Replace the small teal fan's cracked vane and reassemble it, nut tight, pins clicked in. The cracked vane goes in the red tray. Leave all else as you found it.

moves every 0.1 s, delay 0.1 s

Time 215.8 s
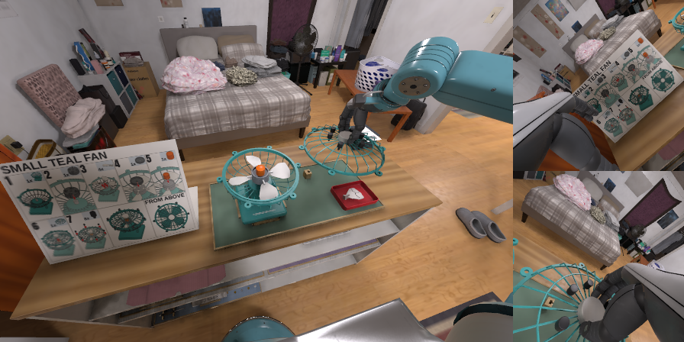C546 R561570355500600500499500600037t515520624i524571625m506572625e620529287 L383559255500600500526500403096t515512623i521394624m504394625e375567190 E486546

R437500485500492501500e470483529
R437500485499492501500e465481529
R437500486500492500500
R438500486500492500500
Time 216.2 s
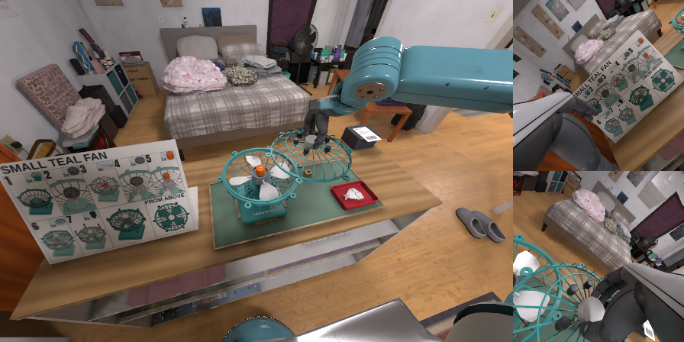C546 R535570349500600500488500599037t515520624i524571625m506572625e607522299 L383558255500600500526500403096t515512623i521394624m504394625e375567190 E486546

R441500487500493501500
R446500488500493501500e457491520
R458501490500494501500e466491513
R471503493500496500500e477497509
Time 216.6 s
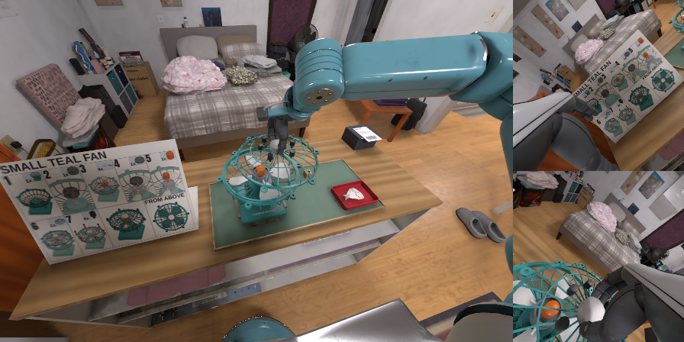C546 R510570343500600500477500597037t515520624i524571625m506572625e588517309 L383558255500600500526500403096t515512623i521394624m504394625e375567190 E486546

R484511496500498500500e485504507
R492518498e494507505
R497518500
R500515500
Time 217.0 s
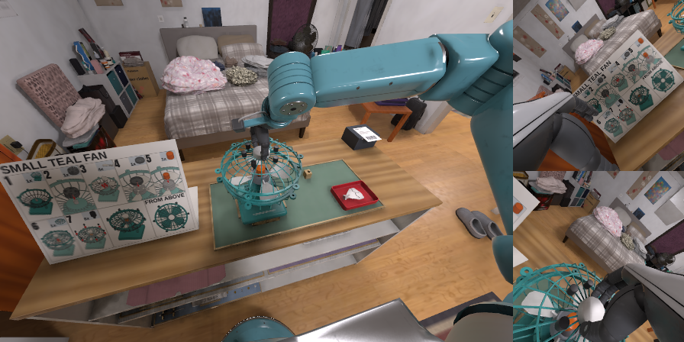C546 R501574341501600500474500596037t515520624i524571625m506572625e581518312 L383559255500600500526500403096t515512623i521394624m504394625e375567190 E486546

R500509500
hold
hold
hold
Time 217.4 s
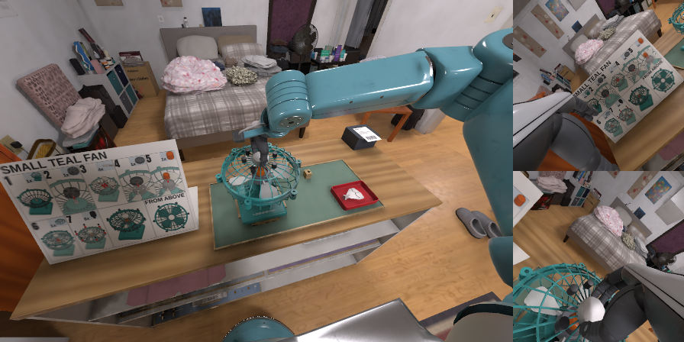C546 R501579341500600500474500596037t515520624i524571625m506572625e580520313 L383559255500600500526500403096t515512623i521394624m504394625e375567190 E486546

R501501500
R501503499501500500500
R501505499
R500506499501500500500
R500506500
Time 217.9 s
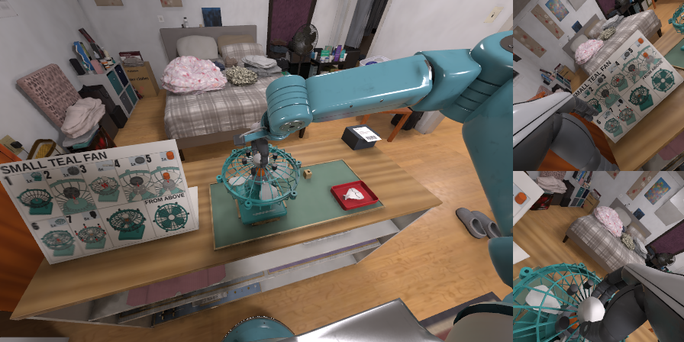C546 R501580341500600501474499596037t515520624i524571625m506572625e581521313 L383559255500600500526500403096t515512623i521394624m504394625e375567190 E486546

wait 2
Rt500518496i499492498m500490497
Rt500505499i500498499m500497499
Rt500499500i500501500m500501500
Rt500499500i500501500m500501500
Rt500499500i500502500m500502500
Rt500498500i500502500m500502500
Rt500496500i500504500m500504500
Rm500504500
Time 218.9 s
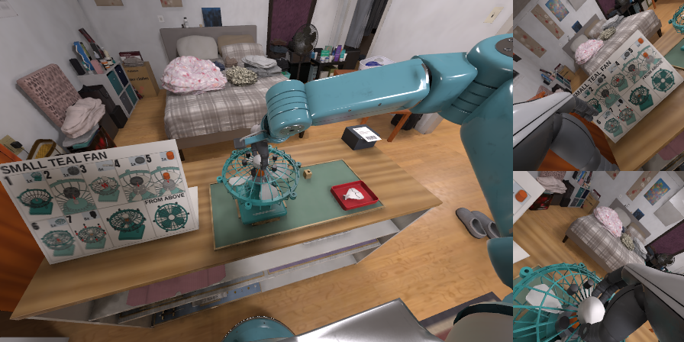C546 R501581341500600501474499596043t515517624i524574625m506574625e581522314 L383559255500600500526500403096t515512623i521394624m504394625e375568190 E486546

Rt500498500m500504500
Rm500503500
R500498500
R500490500
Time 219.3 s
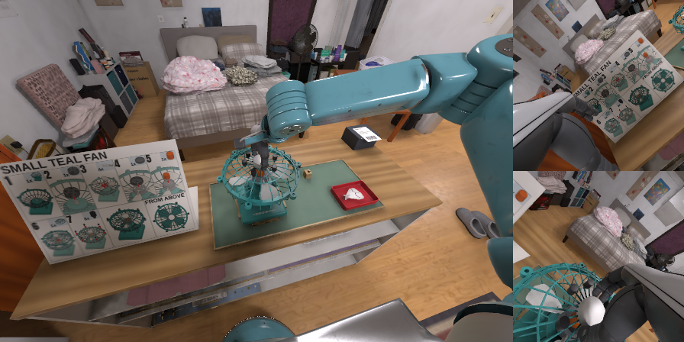C546 R501581341500600501473499596049t515514624i524577625m506578625e581522314 L383559255500600500526500403096t515512623i521394624m504394625e375568190 E486546

R500482500500501500500t500501500
R501482499500504500500m500499500
R502487498501509500500t500502500
R504494497501517500500e490489500
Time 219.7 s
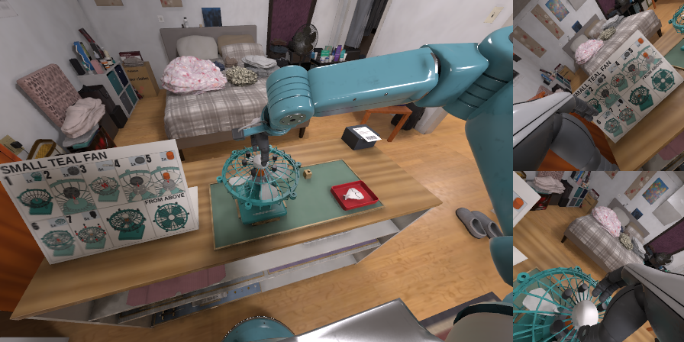C546 R501576341500600501476499597049t515514624i524577625m506579625e581519313 L383559255500600500526500403096t515512623i521394624m504394625e375567190 E486546

R506498494502526501500m500499500
R508499492502535501500
R510500491503540501500
R510500490503543500500e465486501
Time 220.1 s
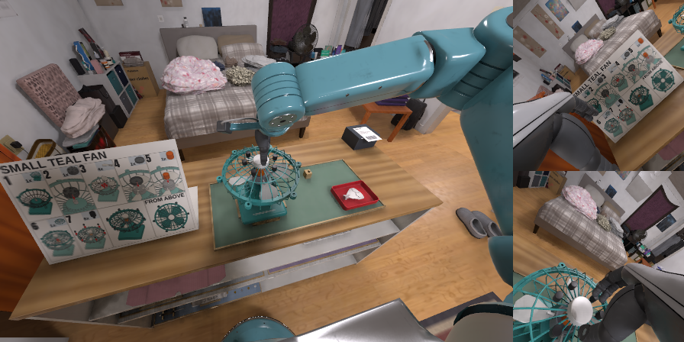C546 R504574338499600504511497599047t515515624i524577625m506578625e574515313 L383558255500600500526500403096t515512623i521394624m504394625e375567190 E486546

R510500490503543500500e462471493
R509499491503540500500e463467488
R509500493502535500500e470472487
R507500495501526500500e480483491
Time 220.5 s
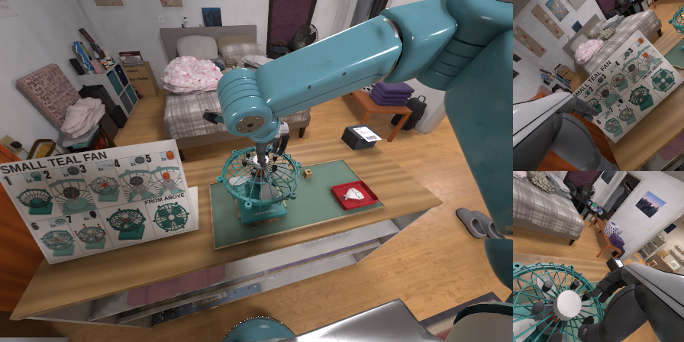C546 R508574335502600507566493575047t515515624i524577625m506578625e560506311 L383558255500600500526500403096t515512623i521394624m504394625e375567190 E486546

R504499497501517500500e487492495
R502500498501508500500e495495497
hold
hold
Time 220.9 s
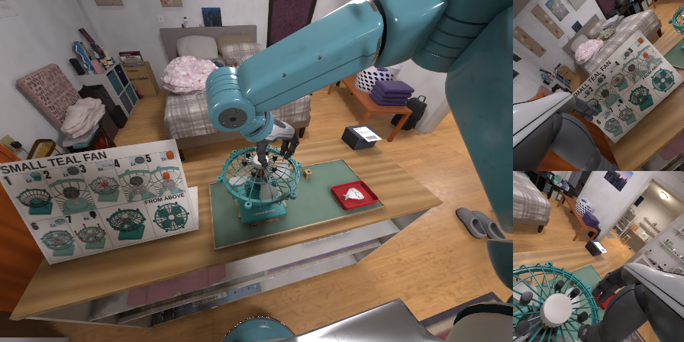C546 R510574333503600509584493554047t515515624i524577625m506578625e554501308 L383558255500600500526500403096t515512623i521394624m504394625e375567190 E486546

R500501500
R499507500t500506500i500494500m500494500
R499514500t500512500i500489500m500488500
R500516500i500488500m500488500
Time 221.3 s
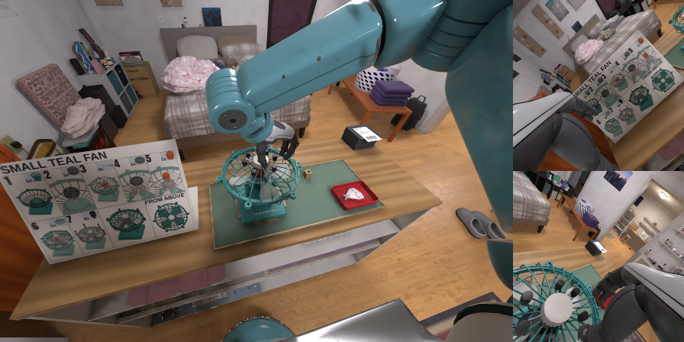C546 R510575333503600509584493554045t515516624i524576625m506577625e553502309 L383558255500600500526500403096t515512623i521394624m504394625e375567190 E486546

R500514500t500501500i500499500m500499500
R500508500t500506499i499497499m500497499
Rt499500500i500498500m500497500
Rt500503500m500496500
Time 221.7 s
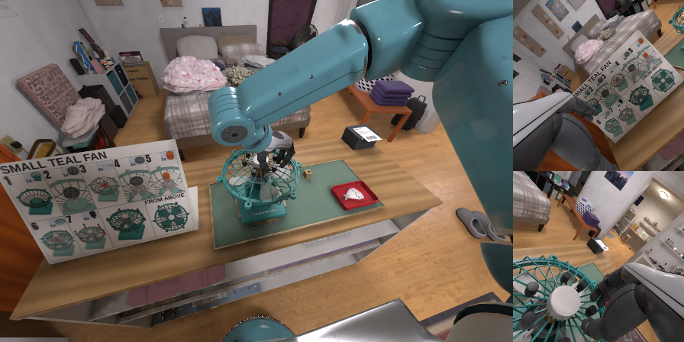C546 R510581333503600509584493554029t515525624i524568625m506568625e552505310 L383558255500600500526500403096t515512623i521394624m504394625e375567190 E486546

Rt500499500i500501500m500500501
Rt501511498i499496499m500496499
Rt500504500i500496500m500495500
Ri500497501
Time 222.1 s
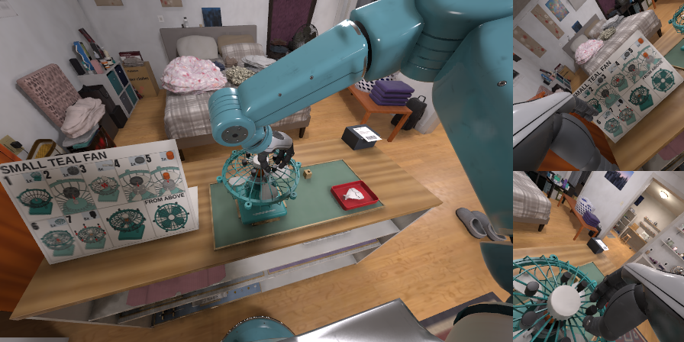C546 R510581333503600509584493554018t516531623i523564625m506563625e552505310 L383558255500600500526500403096t515512623i521394624m504394625e375567190 E486546

Rt499500501i501497500m500496500
Rt500502501i500495500m500495500
Rt500503500i500495500m500495500
Rt500504500i500496500m500495500
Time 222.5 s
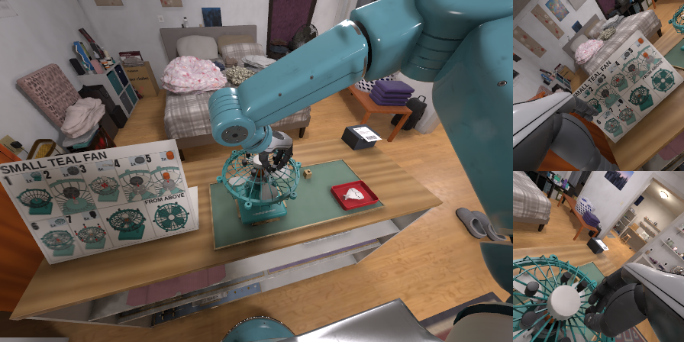C546 R510581333503600509584493554011t515533624i524559625m506557625e552505310 L383558255500600500526500403096t515512623i521394624m504394625e375567190 E486546

Rt500505500i500495500m500495500
Rt499500500m500501500
Rt500506498i499497499m500497498
Rt501512496i498496498m499495497
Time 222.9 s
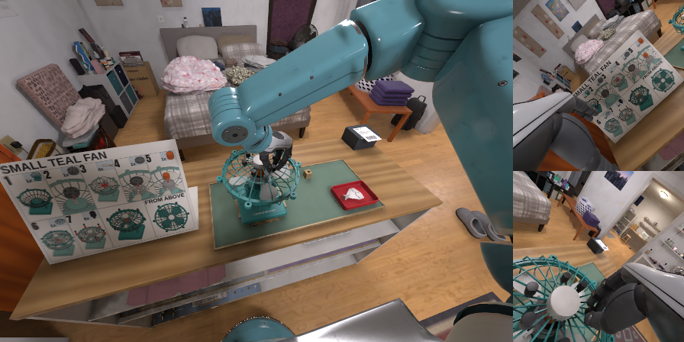C546 R510580333503600509584493554008t515533625i524556626m507556626e552505310 L383558255500600500526500403096t515512623i521394624m504394625e375567190 E486546

hold
Ri499495498m499494498
R500497500i499494498m500494498
R500491500
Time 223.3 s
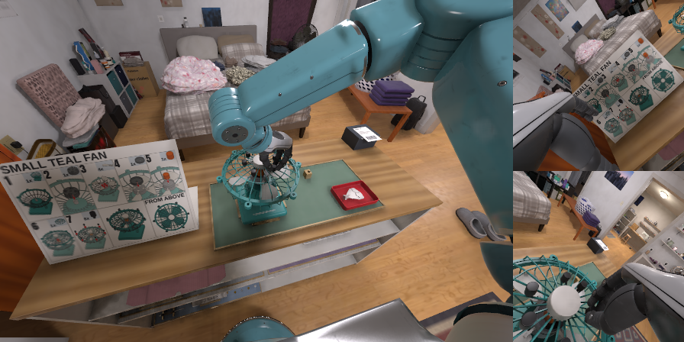C546 R510581333503600509584493554005t515535624i524556626m506554625e552505310 L383558255500600500526500403096t515512623i521394624m504394625e375567190 E486546

R501488498
R504491495499500500500
R511495488499500499500
R518498479498500498500
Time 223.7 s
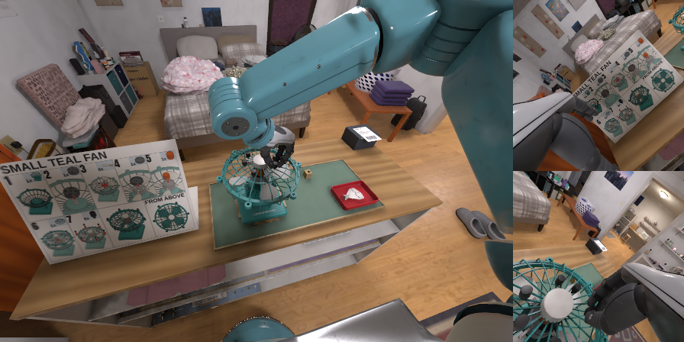C546 R512577332503600508584493554005t515535624i524556626m506554625e554503309 L383558255500600500526500403096t515512623i521394624m504394625e375567190 E486546

R523500473498500497500
R523501473498500497500t501512496e512490494
R518505479t501513495i499493497m500495497e503487491
R511512486499501499500t501515495i499492497m500494497e497492495
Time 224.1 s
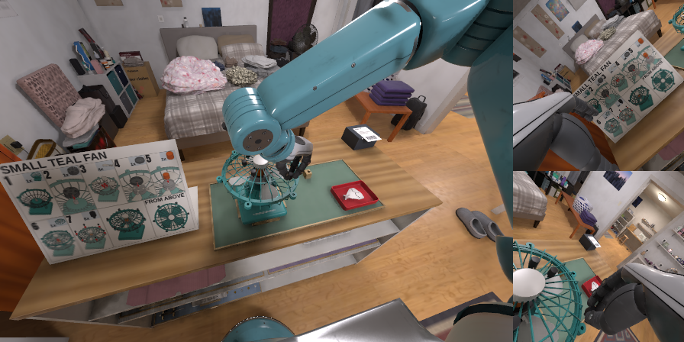C546 R521577321507600506583491555005t516535624i524556626m506554625e559500308 L383558255500600500526500403096t515512623i521394624m504394625e375567190 E486546

R505518493i498491497e494502501
R502520498i498492497
R501515500m499493496
R500507500
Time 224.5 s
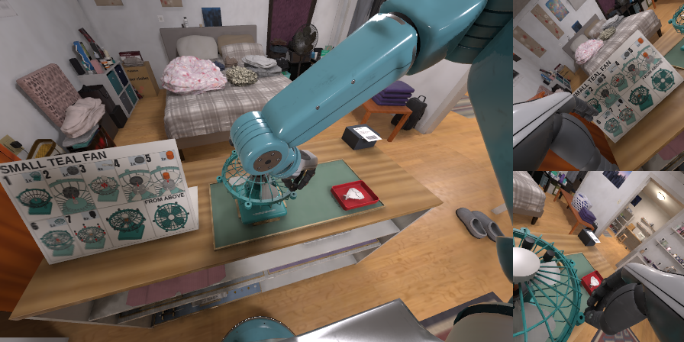C546 R523584318507600505584491554004t516536624i524556625m507554625e558499307 L383558255500600500526500403096t515512623i521394624m504394625e375567190 E486546

hold
Rt500510497i498494498m500496498
hold
hold
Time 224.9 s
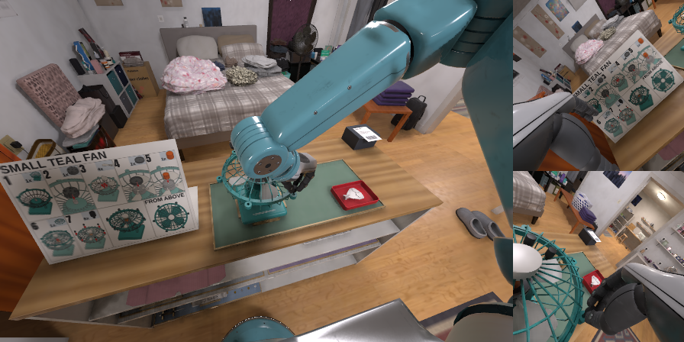C546 R523585318507600505584491554005t516535624i524556625m506554625e557500308 L383558255500600500526500403096t515512623i521394624m504394625e375567190 E486546

R500501500
R500503500
R500504500
R500504500
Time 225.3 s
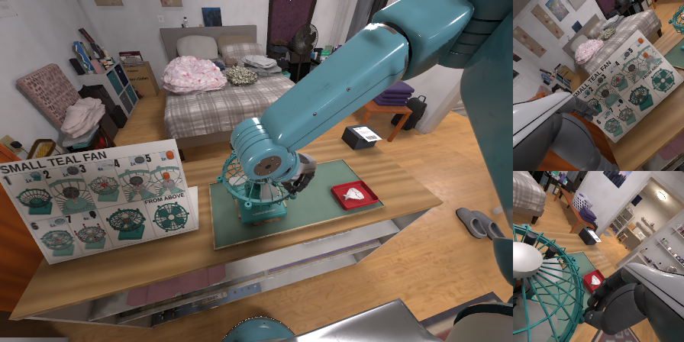C546 R523586318507600505584491554005t515535624i524556626m507554625e557500308 L383558255500600500526500403096t515512623i521394624m504394625e375567190 E486546

R500504500
R500505499
Rt500512496i499493497m499495497
Rt501514495i499492497m499494497
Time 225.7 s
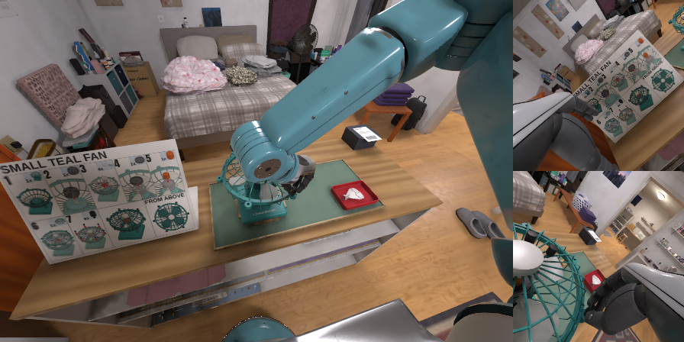C546 R523586318507600506584491554005t515535624i524556625m507554625e557501309 L383558255500600500526500403096t515512623i521394624m504394625e375567190 E486546

Rt501515495m499493497
Ri498492497
hold
R500501500
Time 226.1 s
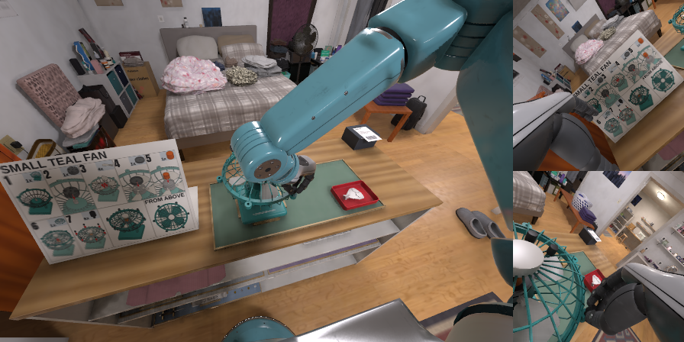C546 R523586318507600506584491554003t515536624i524556625m506553625e556501309 L383558255500600500526500403096t515512623i521394624m504394625e375567190 E486546

R500497500
R500496501
R500496500t501512496m500496498
Rt500510497i498493498m500497499
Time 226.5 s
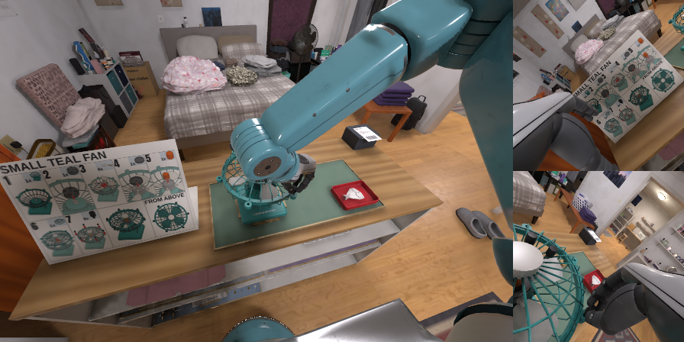C546 R523585318507600505584491554004t515536624i524556625m506553625e557501308 L383558255500600500526500403096t515512623i521394624m504394625e375567190 E486546

hold
hold
R500501501m500496498
R500502502
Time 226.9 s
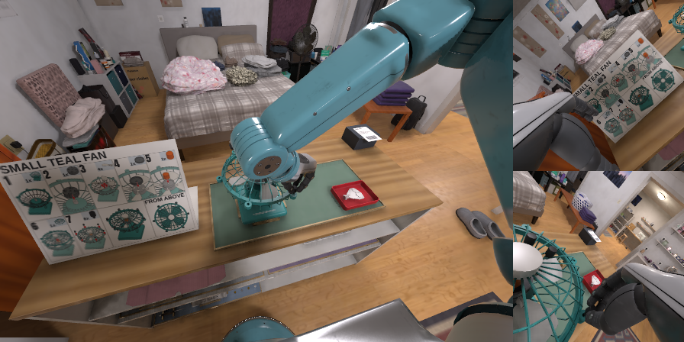C546 R523585318507600505584491554004t515536624i524556626m506554625e557500308 L383558255500600500526500403096t515512623i521394624m504394625e375567190 E486546

R500503502
R500504501
R500504500
R500504499
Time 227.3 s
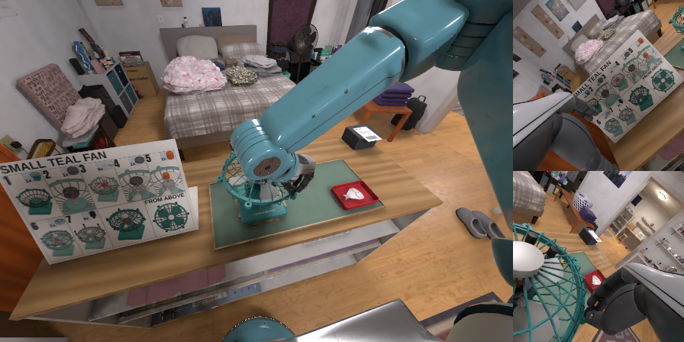C546 R523586319507600505584491554004t515536624i524556626m506553625e557501308 L383558255500600500526500403096t515512623i521394624m504394625e375567190 E486546

R500505500t501511497i498492497
R500504500t501513496m500495498
Rt501514495i498491496m500494497
hold
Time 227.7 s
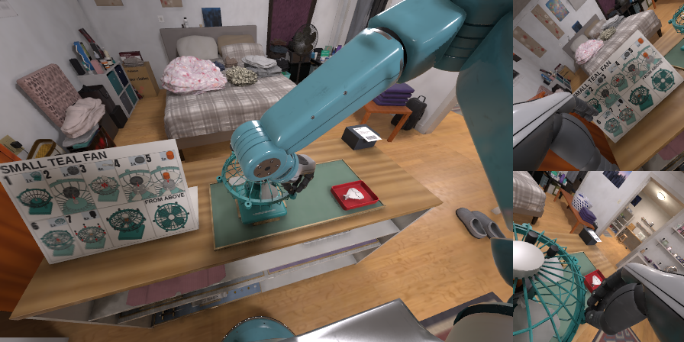C546 R523586319507600506584491554004t515536624i524556626m506553625e557501309 L383558255500600500526500403096t515512623i521394624m504394625e375567190 E486546

hold
R500500500
R500496500
R500496500
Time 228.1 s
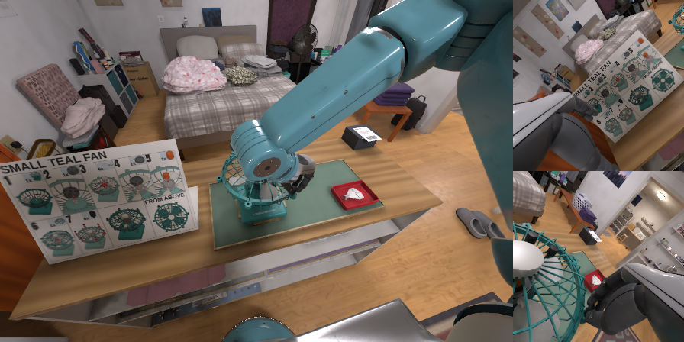C546 R523586319507600505584491554004t515536624i524556625m506553625e557501309 L383558255500600500526500403096t515512623i521394624m504394625e375567190 E486546

hold
R500499500
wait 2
R500501499
R499502498
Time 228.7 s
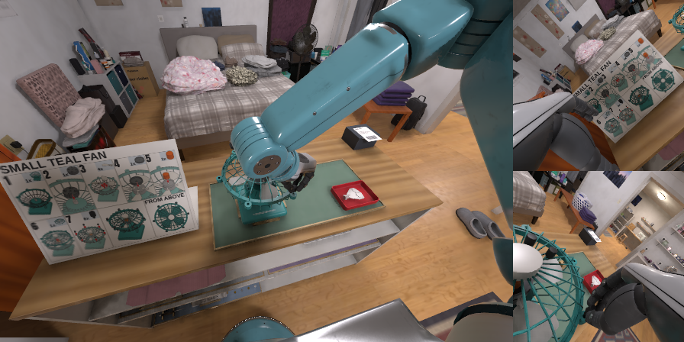C546 R523585319507600505584491554004t515536624i524556625m507553625e557501308 L383558255500600500526500403096t515512623i521394624m504394625e375567190 E486546

R499503498
R500504499
R500505499
R500504500
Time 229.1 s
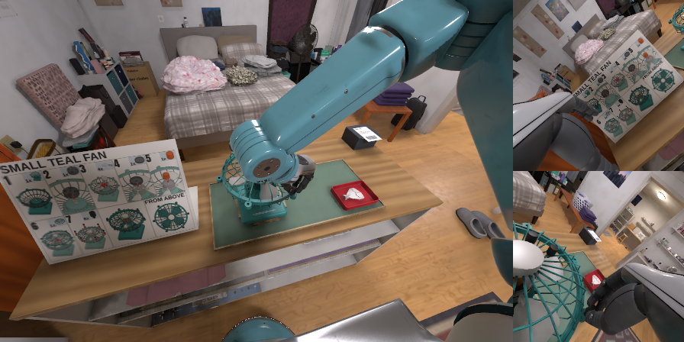C546 R523586318507600505584491554004t515536624i524556625m507553625e557501308 L383558255500600500526500403096t515512623i521394624m504394625e375567190 E486546

R500504500
hold
hold
R500500500
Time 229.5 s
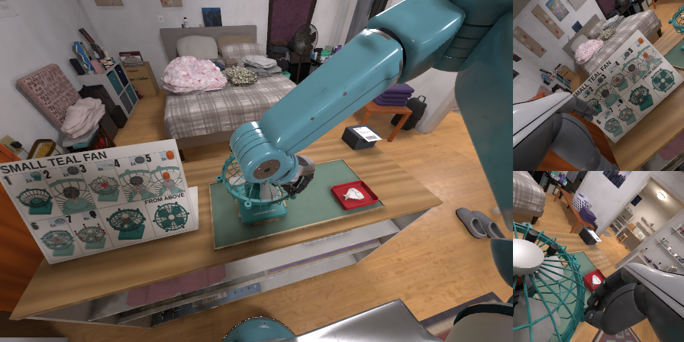C546 R523586318507600506584491554004t515536624i524556625m506553625e556501309 L383558255500600500526500403096t515512623i521394624m504394625e375567190 E486546

R500496500
R500496500
hold
hold
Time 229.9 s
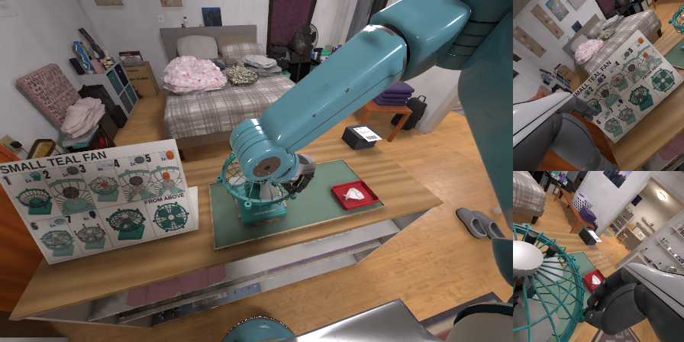C546 R523585318507600505584491554004t515536624i524556625m507553625e557501308 L383558255500600500526500403096t515512623i521394624m504394625e375567190 E486546

hold
R502500500
R503501501
R502503501
R501504500t502514495i497490496
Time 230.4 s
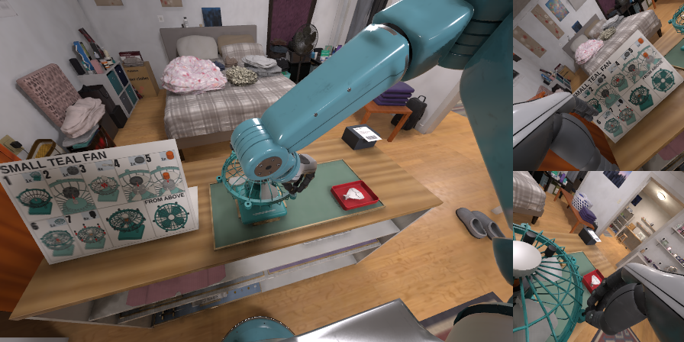C546 R523585318507600505584491554004t515536624i524556625m507553625e557501308 L383558255500600500526500403096t515512623i521394624m504394625e375567190 E486546

R500504500
R500504500t503511496m500498499
R500503500t503509498i498491497m500500501
Ri498490497m500501501
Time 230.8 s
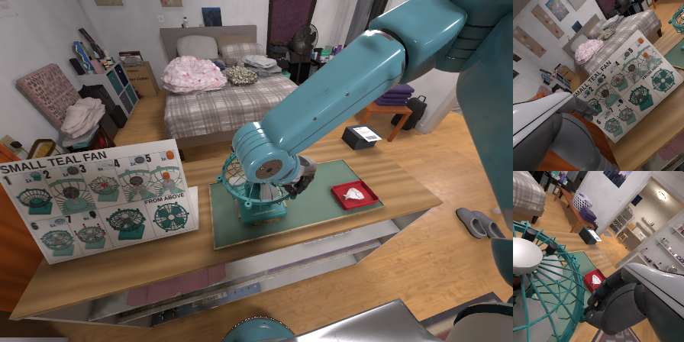C546 R523587318507600505584491554003t515536624i524557625m506551624e557502309 L383558255500600500526500403096t515512623i521394624m504394625e375567190 E486546

Rt502511497
Rt502513496i498488496m500499499
Rt502514495i498487495m500498499
hold
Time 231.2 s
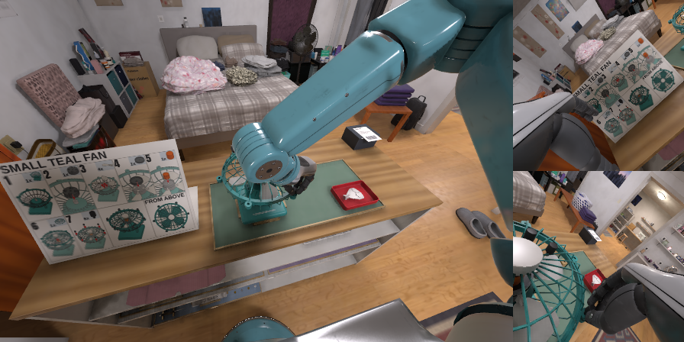C546 R523587318507600505584491554003t515536624i524557626m506551624e557502309 L383558255500600500526500403096t515512623i521394624m504394625e375567190 E486546

R500502500
R500503500
R500505500
R500507500
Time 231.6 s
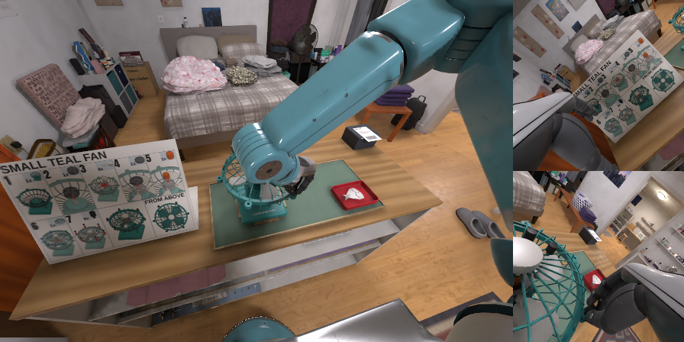C546 R523587318507600505584491554002t515537624i525557626m506551624e557502309 L383558255500600500526500403096t515512623i521394624m504394625e375567190 E486546

R500508500
R500509500
R501510500
Rt505512496i496488495
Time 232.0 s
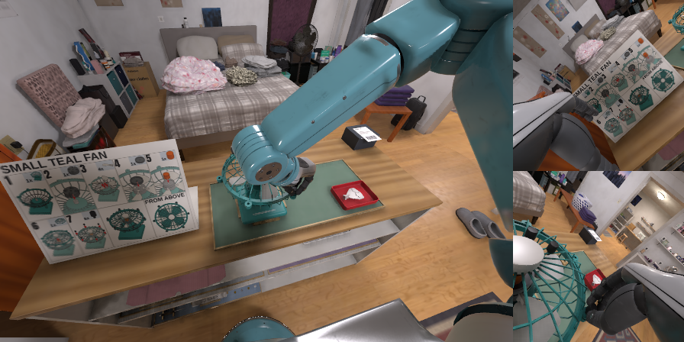C546 R523588318507600506584491554001t514538623i525557626m506550624e556503310 L383558255500600500526500403096t515512623i521394624m504394625e375567190 E486546

R500505500m500501501
R500503500
R500502500
R500501500
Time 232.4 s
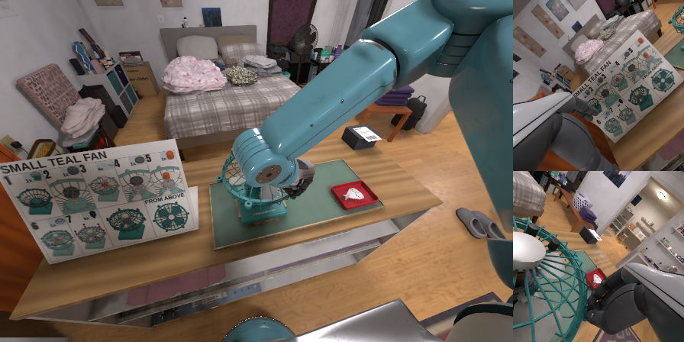C546 R523589318507600506584491554000t514538623i525557626m506550624e556503310 L383558255500600500526500403096t515512623i521394624m504394625e375567190 E486546

hold
hold
R500501499
hold
R500501498
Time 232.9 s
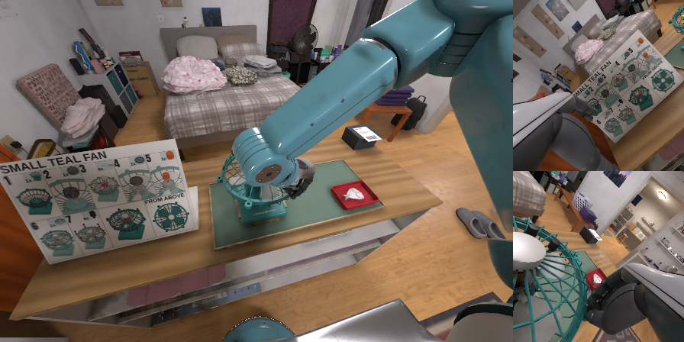C546 R523589318507600505584491554001t514538623i525558626m506550624e556503310 L383558255500600500526500403096t515512623i521394624m504394625e375567190 E486546

R499501498t506512497m500501501
R499502499
hold
hold
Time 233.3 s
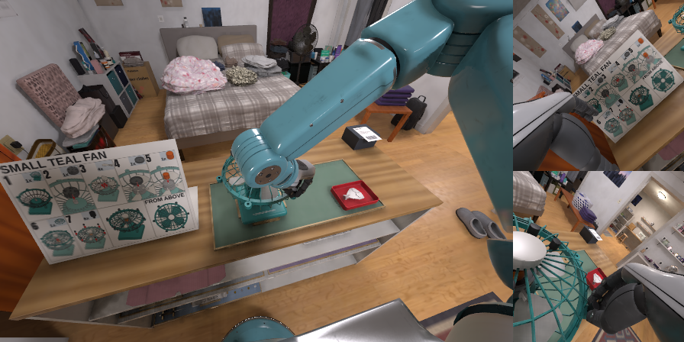C546 R523589318507600505584491554001t514538624i525558626m506550624e556503310 L383558255500600500526500403096t515512623i521394624m504394625e375567190 E486546

hold
R500500500
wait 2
Rt505507498i498491497m500502501
Rt502502499i499497499m500501500
Rt500499500i500501500
